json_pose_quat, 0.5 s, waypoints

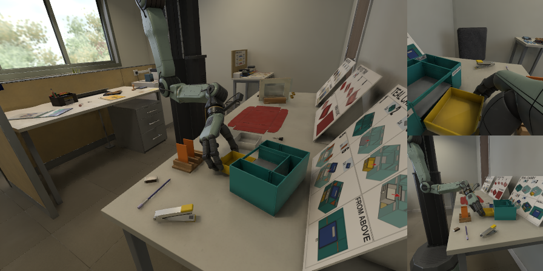R 330 507 812, 8 50 -86, 99 -14 1, 89, tips 19 3 149, 30 111 150, 8 110 150, -13 51 67. Base. Camera 820 756 1154, -75 -52 -41, -55 84 -7
{"arm": {"position": [0.330, 0.507, 0.812], "rotation": [0.170, -0.728, -0.634, -0.201], "gripper": 0.089, "thumb": [0.019, 0.003, 0.149], "index": [0.030, 0.111, 0.150], "middle": [0.008, 0.110, 0.150], "ring": [-0.013, 0.051, 0.067]}, "base": [0.000, 0.000, 0.000]}

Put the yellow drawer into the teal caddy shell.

{"arm": {"position": [0.329, 0.515, 0.811], "rotation": [0.164, -0.748, -0.610, -0.206], "gripper": 0.074, "thumb": [0.020, 0.028, 0.148], "index": [0.029, 0.098, 0.151], "middle": [0.008, 0.097, 0.149], "ring": [-0.013, 0.050, 0.068]}}
